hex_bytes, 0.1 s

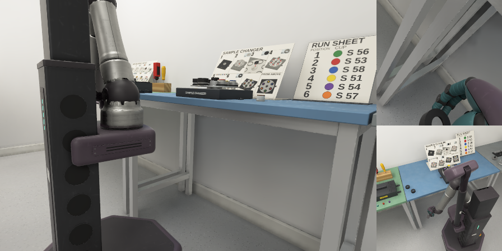R -353 242 1055, 0 100 0, 45 0 89, 38, tips 15 21 124, 24 73 125, 6 74 125, -10 43 56, -22 42 51. Base. Camera 861, 1 17 98, 100 -3 0

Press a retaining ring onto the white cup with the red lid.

8037FD795800800800C2D800800800800800800800800800800800800800800800800800800
